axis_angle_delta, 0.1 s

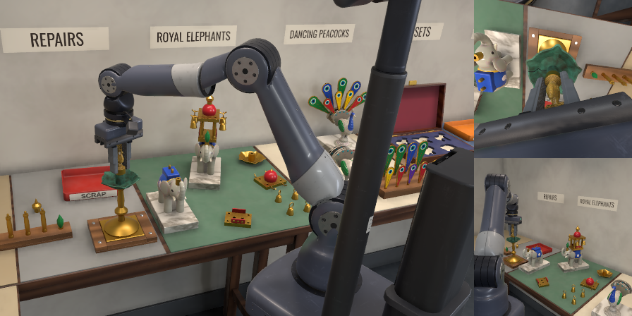R 563 228 207, 0 1 -100, -9 100 1, 27. Base. Camera -399 838 807, 61 -66 -45, -70 -71 8

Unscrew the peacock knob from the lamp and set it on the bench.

position: 0.0 -0.1 0.0; rotation: 0.00 0.00 1.00 12.5; gripper: 1.9
base: 0.0 0.0 0.0
